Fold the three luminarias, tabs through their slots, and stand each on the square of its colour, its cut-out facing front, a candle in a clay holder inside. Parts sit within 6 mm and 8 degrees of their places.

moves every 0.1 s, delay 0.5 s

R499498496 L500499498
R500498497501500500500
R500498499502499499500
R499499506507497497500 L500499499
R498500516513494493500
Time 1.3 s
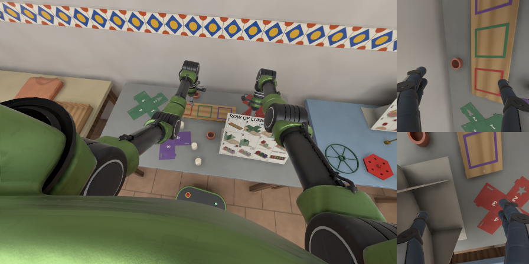C564 R578686374500600500527500596126t500425646i512574647m488574647e569600311 L493686414513588546476548416126t500575645i512426647m488426647e466626320

R494500524518490491500
R491497530521488489500
R486492532522486489500
R481488531521486489500
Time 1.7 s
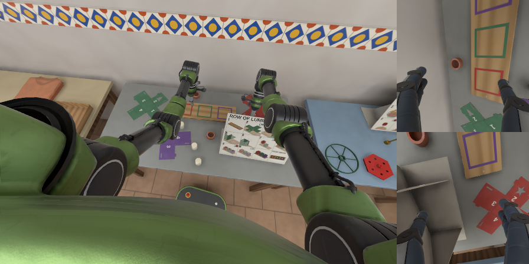C564 R578686375500600501527499596126t500425646i512574647m488574647e569600310 L493686414513588546476548416126t500575645i512426647m488426647e466626320

R480485527520487489500
R481484522518489489500
R485485516516491491500
R489486511512494493500
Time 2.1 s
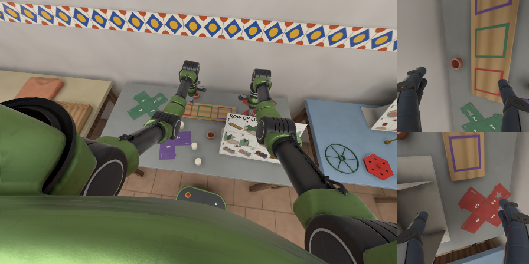C563 R577686384509597522515477596126t500425646i512574647m488574647e565610305 L493686415513588546476548416126t500575645i512426647m488426647e466626320

R493490506508496496500
hold
R499498500502499499500
hold
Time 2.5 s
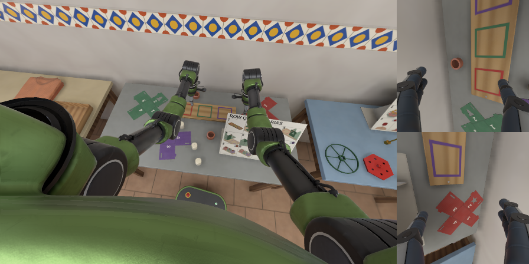C564 R571681394516588544497455589126t500425646i512574647m488574647e558618299 L494686415513588546476548416126t500575645i512426647m488426647e467625320

hold
R500499498
Lt500495500i500505500m500505500
L499499497500497498500t500488500i500512500m500512500
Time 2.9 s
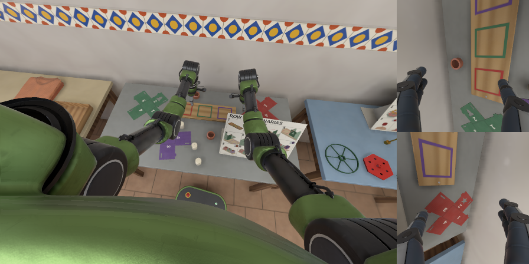C563 R568678397518583553490448585126t500425646i512574647m488574647e556622296 L494686415513588546476548416126t500575645i512426647m488426647e467625320

L497498495499494496500t500488500i500512500m500512500
L495498492498490493500t500489500i500511500m500511500
L493499490497487490500t500489500i500511500m500511500
L493499489496485488500t500489500i500511500m500511500
L492498489495484487500t500489500i500511500m500511500
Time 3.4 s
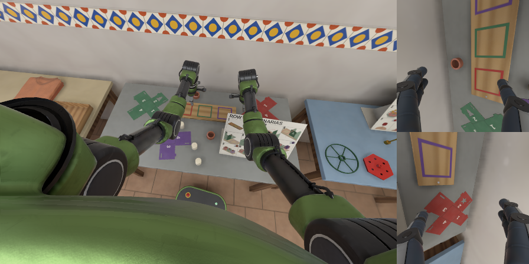C563 R568678397518583553490448585126t500425646i512574647m488574647e556622295 L494686415513588546476548416126t500572646i512429647m488429647e467625320

L492497488495483486500t500489500i500511500m500511500
L492496488495482486500t500489500i500511500m500511500
L493496486494482486500t500489500i500511500m500511500
L493496486493483486500t500489500i500512500m500512500
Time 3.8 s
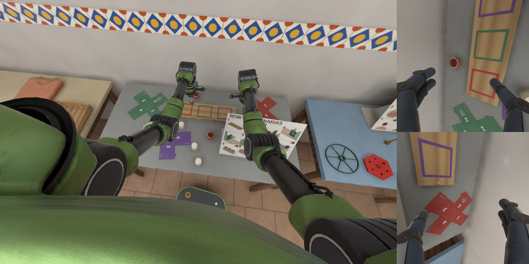C563 R568678397518583553490448585126t500425646i512574647m488574647e555622295 L492686412515588546490547412097t500558646i512444647m488444647e464627318

L493496486493483486500t500489500i500512500m500512500
L493497488494483486500t500488500i500512500m500512500
L493498488494483486500t500498499i500502499m500502499
L492498489495483486500t500490497i500508498m500508498
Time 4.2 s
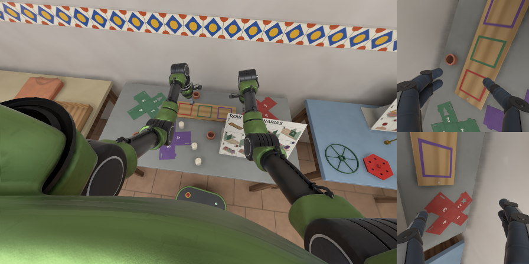C563 R568678397518583553490448585126t500425646i512574647m488574647e556622295 L489685408521588544519540410067t500543646i512458647m488458647e459632314

L492499488495482487500t500495500i500505500m500505500
L492499489495482487500t500491498i500507499m500507499
L493499488495482487500t500483495i500514497m500514497
L493497488495482486500t500496500i500503500m500503500
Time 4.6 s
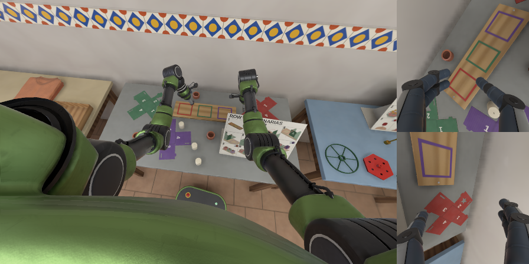C563 R568678397518583553490448585126t500425646i512574647m488574647e556622295 L487684404526587542543528414043t500531646i512471647m488471647e455635310

L493497487494483486500t500491498i500508499m500508499
L493496487494483486500t500510503i500494502m500494502
L494496488494483486500
L494497487494483486500t500509503
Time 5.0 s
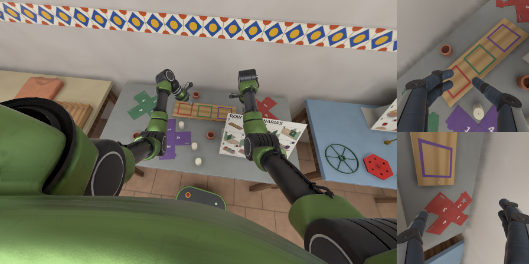C563 R568678397518583553490448585126t500425646i512574647m488574647e556622295 L484684401531585542563515424026t500521643i512478645m488478645e451639304

L494497488494482486500
L494498488495482486500
L494499488495482486500i500499500m500499500
L494499488495482486500
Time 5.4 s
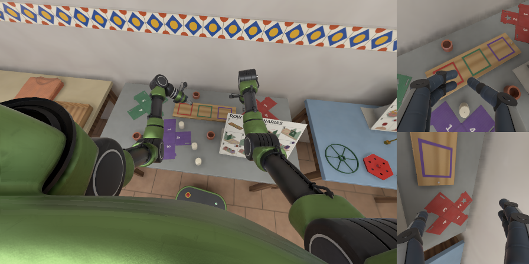C563 R568678397518583553490448585126t500425646i512574647m488574647e556622296 L482683397536583543579498438026t500522644i512479646m488479646e449642297

L493499488495482487500
L493498488495482487500
L493497487495482486500
L493497487494483486500
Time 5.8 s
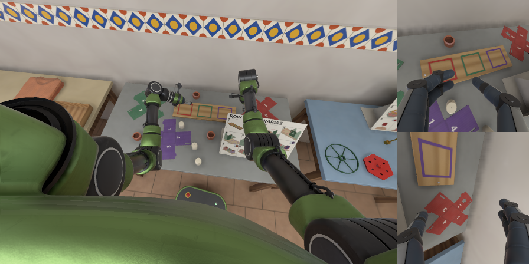C563 R568678397518583553490448585126t500425646i512574647m488574647e556622296 L480682394539580545587483454032t500526646i512476646m488476646e448644291

L493496487494483486500
L493497488494483486500
L494497488495482486500
L495498488495482486500
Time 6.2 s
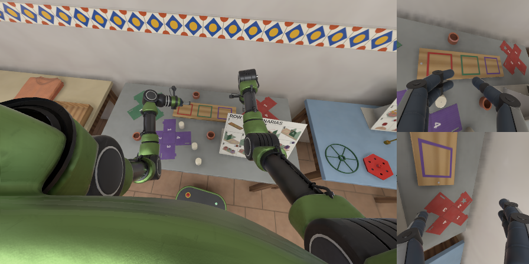C563 R568678398518583553490448585126t500425646i512574647m488574647e556622296 L477682390542576549591464478033t500526646i512476646m488476646e447648280

L495498488495482487500
L495497488495482487500
L495498488495482487500
L494498488495482486500
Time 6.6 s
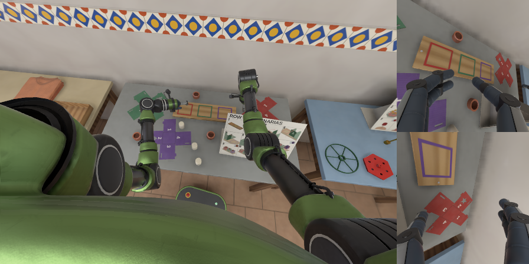C563 R568678398518583553490448585126t500425646i512574647m488574647e556622296 L475681387544573552587450496033t500526646i512476646m488476646e447649274

L493498487494482486500
L493497487494483486500
L493497488495484487500
L494497489496485489500
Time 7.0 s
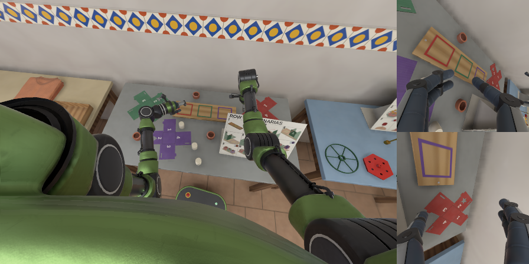C563 R568678398518583553490448585126t500425646i512574647m488574647e556622296 L473680383544570557575437520033t500526646i512476646m488476646e449650262

L495498491497488491500
L496499493498491493500
L498499496499495496500
L499499497
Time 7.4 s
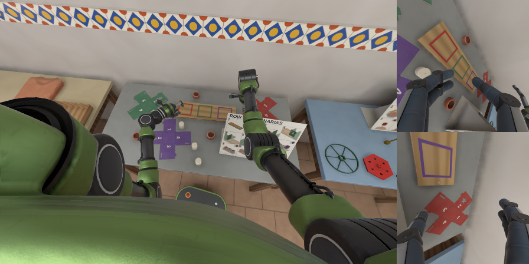C563 R568678398518583553490448585126t500425646i512574647m488574647e556622296 L471679379543567561557428538033t500526646i512476646m488476646e450650253

hold
hold
hold
hold
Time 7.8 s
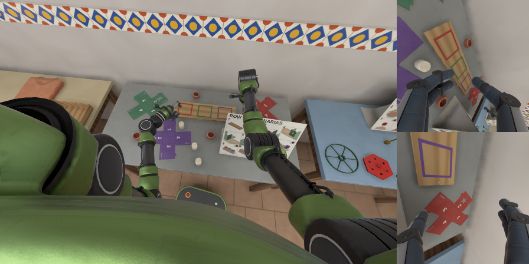C563 R568678398518583553490448585126t500425646i512574647m488574647e556622296 L469679377542565564546424547033t500526646i512476646m488476646e451650248

hold
L501499498
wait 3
B500501500
B498505501
B496514503
B493524506
B490533508
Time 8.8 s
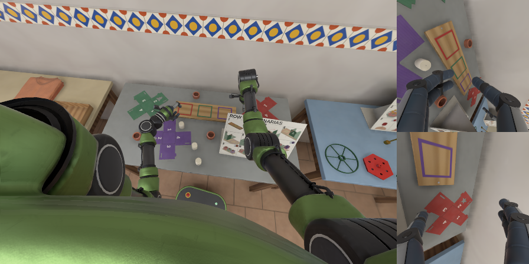C563 R568678398518583553490448585126t500425646i512574647m488574647e556622296 L469679377542565564545424547033t500526646i512476646m488476646e451649247

B487541510
B485548511
L498499499 B483554513
B482558514
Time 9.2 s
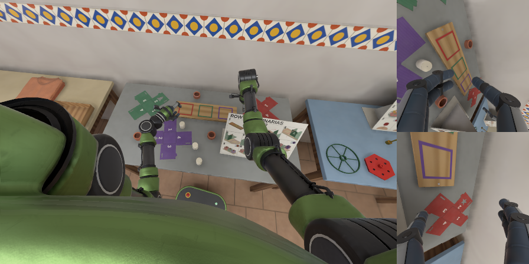C563 R567679398518583553490448585126t500425646i512574647m488574647e552622296 L468679377541565564546425547033t500526646i512476646m488476646e447649247

B481562515
B480564515
B479564515
B480563515
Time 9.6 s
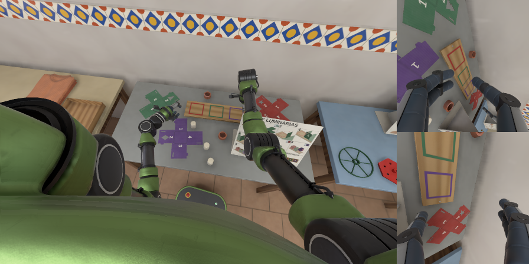C563 R568678398518583553490448585126t500425646i512574647m488574647e552622296 L469679376541565564545424547033t500526646i512476646m488476646e447649247

B481561515
B482558514
B483553513
B486546511
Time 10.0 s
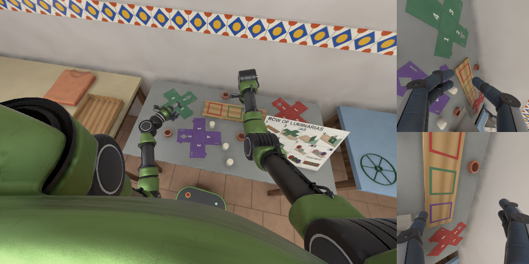C563 R568678398518583553490448585126t500425646i512574647m488574647e551622296 L469679376542565564545424547033t500526646i512476646m488476646e447649246

B488538509
B491530507
B494522505
B497512503
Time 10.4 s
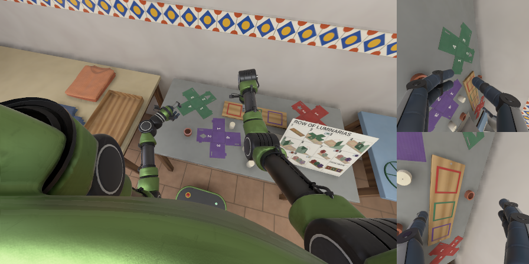C563 R569678398519583553490448585126t500425646i512574647m488574647e554622296 L469679377542565564545424547033t500526646i512476646m488476646e449649247

hold
hold
hold
hold
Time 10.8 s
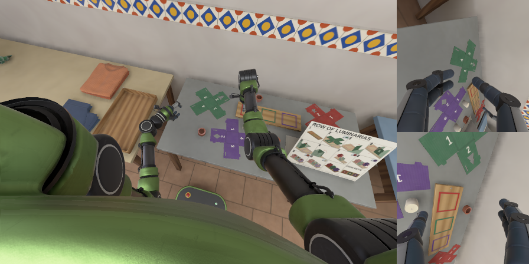C563 R569678398519583553490448585126t500425646i512574647m488574647e558622296 L470679377542565564545424547033t500526646i512476646m488476646e453649247

hold
hold
hold
hold
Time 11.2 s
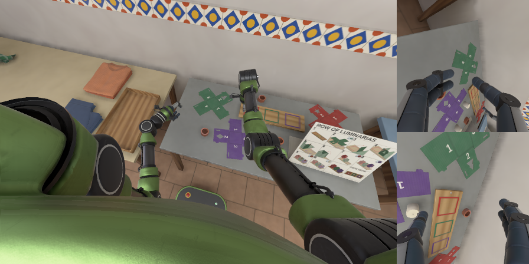C563 R569678398518583553490448585126t500425646i512574647m488574647e556622296 L469679377542565564545424547033t500526646i512476646m488476646e451649247

hold
hold
R500504498e500503501 L500504499e500505501
R500512498e500511501 L500512499e500513501
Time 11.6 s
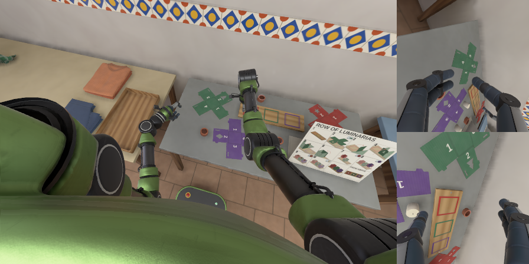C563 R568678398518583553490448585126t500425646i512574647m488574647e556622296 L469679377542565564545424547033t500526646i512476646m488476646e451649247

R500521498e500519501 L500521499e500521501
R500526499e500523502 L500525499e500525501
R500525500e500524502 L500525499e500526501
R500518499e500520502 L500518499e500522501
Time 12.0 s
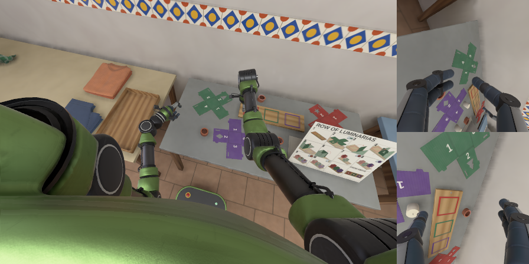C563 R568678398518583553490448585126t500425646i512574647m488574647e556622296 L469679377542565564545424547033t500526646i512476646m488476646e451649247

hold
hold
L500500498
hold
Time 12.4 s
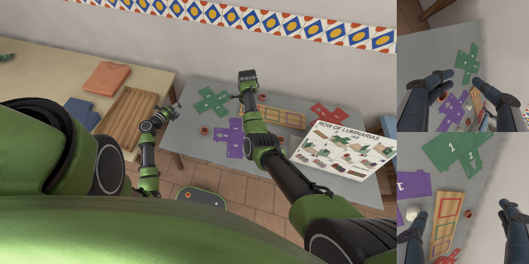C563 R568679398518583553490448585126t500425646i512574647m488574647e556622296 L469680377542565564545424547033t500526646i512476646m488476646e451649247

R501500499
hold
R501500499t500502500i500498500m500498500
R503501496500498500500t500511500i500489500m500489500
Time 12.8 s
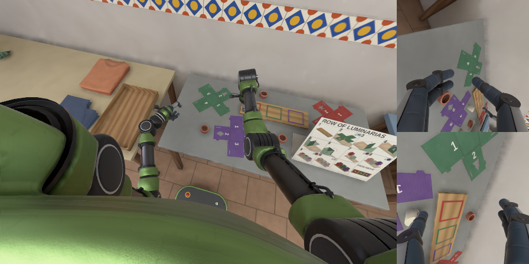C563 R568678398518583553490448585126t500425646i512574647m488574647e556622296 L469679377542565564545424547033t500526646i512476646m488476646e451649247

R507504491500495499500t500512500i500488500m500488500
R512507484499490498500t500511500i500489500m500489500
R517511478498486497500t500510499i500490499m500490499
R522514472498483496500t500511500i500489500m500489500
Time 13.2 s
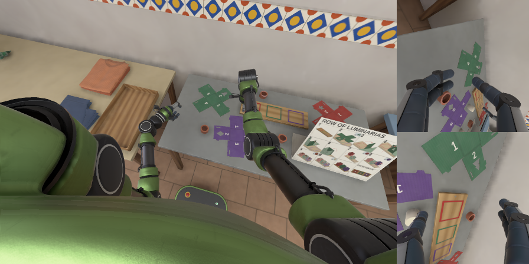C563 R568678398518583553490448585126t500425646i512574647m488574647e556622296 L469679377542565564545424547033t500526646i512476646m488476646e451649247

R524517468497481496500t500511500i500489500m500489500
R525518465496480495500t500512500i500488500m500488500
R525518463495480495500t500511500i500489500m500489500
R524517461495480495500t500502500i500499500m500499500
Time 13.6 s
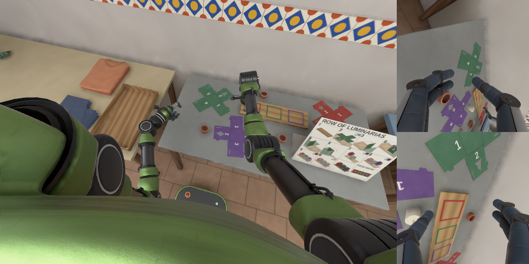C563 R570680396516583554485448584107t500437646i512562647m488562647e557625294 L469679377542565564545424547033t500526646i512476646m488476646e451649247

R523516458494480495500t500511499i500491500m500491500
R522515456493480495500t500504500i500496500m500496500
R521514454492480494500t500512499i500491499m500491499
R521513452492481494500t500499500i500499500m500499500
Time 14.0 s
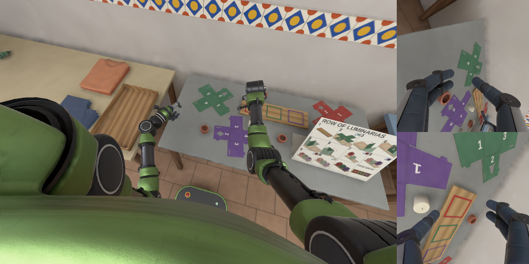C563 R578686384507584553462453580078t500452646i512547647m488547647e560634281 L469679377542565564545424547033t500526646i512476646m488476646e451649247

R520512450491481494500i500501500
R519510448490481494500m500502500
R518509447490482494500
R517507445489482495500
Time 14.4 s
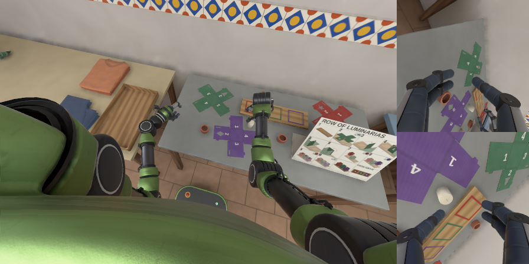C563 R585691372501587549444460572064t500460645i512541647m488541647e562639272 L469679377542565564545424547033t500526646i512476646m488476646e451649247

R517506444489483495500
R517504443488483495500
R516503442487483495500
R516501441486484495500
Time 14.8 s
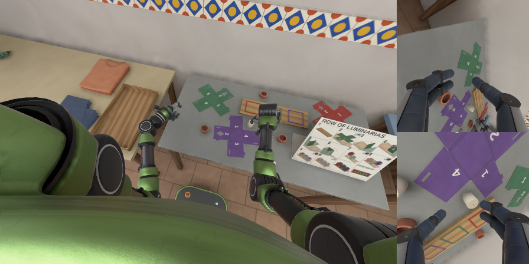C563 R593696353496593538424473559063t500459645i512540647m488539647e562646257 L469679377542565564545424547033t500526646i512476646m488476646e451649247

R517499441486484495500
R517498445487486495500
R516498451489488496500
R513498461491491497500
